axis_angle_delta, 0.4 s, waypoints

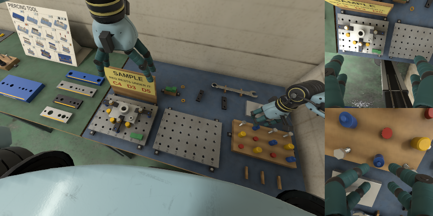R 427 -398 77, 0 0 -100, -15 99 0, 30, tips 19 -23 131, 19 23 131, -19 23 131, -19 -23 131. L 362 141 376, 0 0 -100, 0 -100 0, 112, tips 19 66 131, 19 -66 131, -19 -66 131, -19 66 131. Base. Camera 118 9 634, 48 7 -87, 15 -99 0

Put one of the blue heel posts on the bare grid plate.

right position: 0.0 -0.1 -2.8; gripper: 3.0; thumb: 0.0 0.0 0.0; index: 0.0 0.0 0.0; middle: 0.0 0.0 0.0; ring: 0.0 0.0 0.0
left position: 0.0 0.0 0.0
base: 0.0 0.0 0.0
